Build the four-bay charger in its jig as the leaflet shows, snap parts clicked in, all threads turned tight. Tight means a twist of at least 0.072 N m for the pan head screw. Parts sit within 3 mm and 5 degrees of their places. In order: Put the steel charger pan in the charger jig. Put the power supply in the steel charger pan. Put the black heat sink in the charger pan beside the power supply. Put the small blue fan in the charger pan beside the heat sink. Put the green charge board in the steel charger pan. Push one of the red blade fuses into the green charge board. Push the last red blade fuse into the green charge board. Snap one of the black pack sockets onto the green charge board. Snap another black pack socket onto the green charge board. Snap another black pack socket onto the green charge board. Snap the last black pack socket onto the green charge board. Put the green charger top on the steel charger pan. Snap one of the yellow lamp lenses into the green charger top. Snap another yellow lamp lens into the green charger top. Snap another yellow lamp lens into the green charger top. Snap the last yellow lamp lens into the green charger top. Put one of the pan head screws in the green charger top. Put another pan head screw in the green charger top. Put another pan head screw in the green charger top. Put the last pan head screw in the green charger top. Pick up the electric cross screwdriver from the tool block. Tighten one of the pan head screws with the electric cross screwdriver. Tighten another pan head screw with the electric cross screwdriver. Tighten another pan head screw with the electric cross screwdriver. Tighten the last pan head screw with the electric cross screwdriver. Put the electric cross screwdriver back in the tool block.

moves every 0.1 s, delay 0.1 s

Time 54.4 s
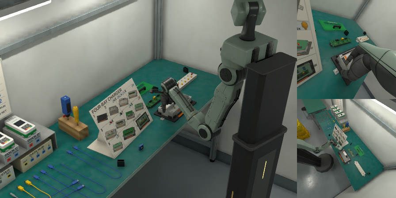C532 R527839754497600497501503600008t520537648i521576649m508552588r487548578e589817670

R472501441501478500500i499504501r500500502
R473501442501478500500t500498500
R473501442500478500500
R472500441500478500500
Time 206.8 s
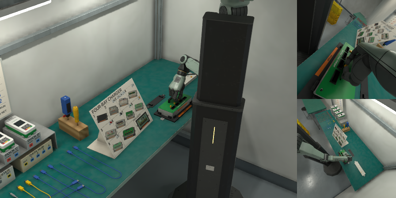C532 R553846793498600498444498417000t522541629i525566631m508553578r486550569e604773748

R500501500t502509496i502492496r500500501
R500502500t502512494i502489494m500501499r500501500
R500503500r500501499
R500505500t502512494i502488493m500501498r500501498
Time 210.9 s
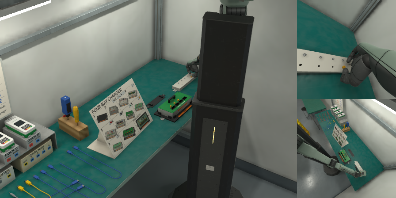C532 R584851888499600502454498589013t522534629i523579631m508552589r486549580e609761783

hold
R500501500
hold
hold
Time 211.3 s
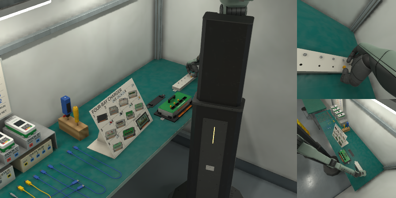C532 R584851887499600502454498589013t522534629i523579631m508552589r486549580e609761782

hold
R500506500t500503500i500497500
R500512501499500500500t500505500i501495500
R500509501
Ri501495500
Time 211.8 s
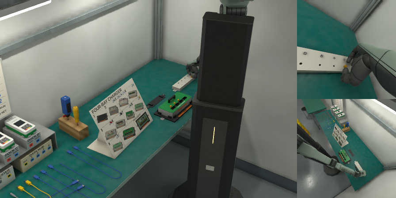C532 R584854888499600501454499589008t522537629i524576631m508552589r486549580e609760785

Ri500495500
Rt500501500i500495500
Rt500502500i500495500
Rt500503500i501495500
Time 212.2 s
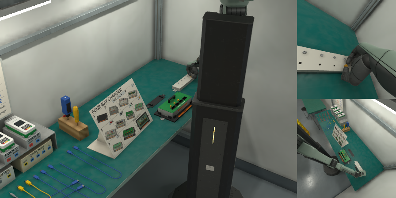C532 R584854888499600501454499589003t522539629i524570631m508552589r486549580e609760785

Rt500504500i501495500
Rt500500499i500499499
Rt500502498i500498498m500500499r500500498
Rt500503498m500499496r500500496
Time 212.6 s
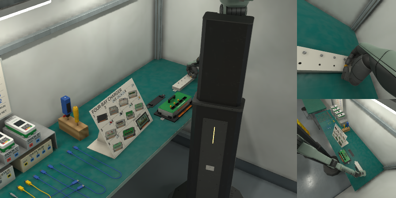C532 R584854888499600501454499589000t522540629i525567631m508552589r486549580e609760785

Rt501505498i501496499
Rm500500496r500500496
R500499500m500500496r500500497
R500496500m500500496r500500497
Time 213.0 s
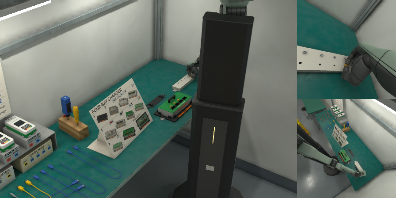C532 R584854888499600501454499589000t522541629i525566631m508552585r486549575e609760785

R500491499m500500496r500501497
R500486500t500504499i500496498m500500497r500501497
R500483499
R500480497500499500500m500501498r500501498
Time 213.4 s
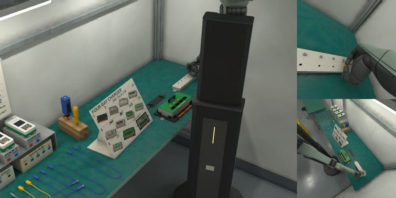C532 R584850888499600501454498589000t522542629i525566631m508552580r486550571e609762782

R498479493500495500500
R494480481499486500500
R490483468499477500500
R487490457499470500500
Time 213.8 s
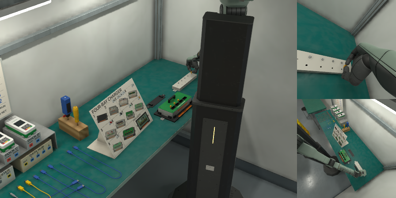C532 R583841881500600501441499581000t522542629i525566631m508553579r486551570e610766774

R485497451499466500500
R484500449499464501500
R484501449499463501500
R484501450499463501500
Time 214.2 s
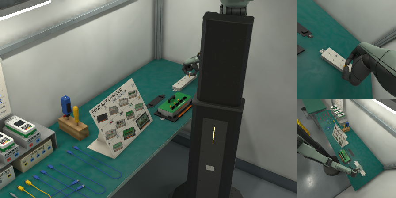C532 R576839860500600502409499541000t522542629i525566631m508553579r486551570e611769765

R484501449498464500500
R484501449498464500500
R484501449498463501500
R484500449498463501500
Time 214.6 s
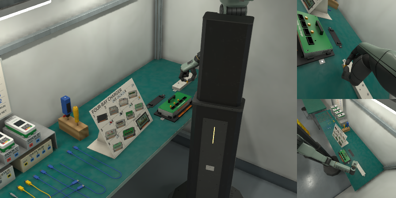C532 R570839837499600501401499487000t522542629i525566631m508553579r486551570e609771761

R484500449498464500500
R484501449498464500500
R484501451498465501500
R487503458498470501500
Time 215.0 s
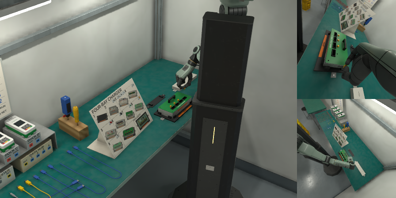C532 R563839815499600500422499437000t522542629i525566631m508553579r486551570e606772755

R490505468499477500500
R494508481499487500500
R497510492499495500500
R499506498
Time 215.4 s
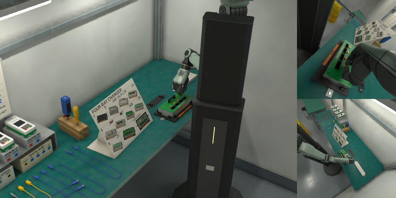C532 R559841803499600499443499418000t522542629i525566631m508553579r486551570e604772753

hold
hold
hold
hold
hold
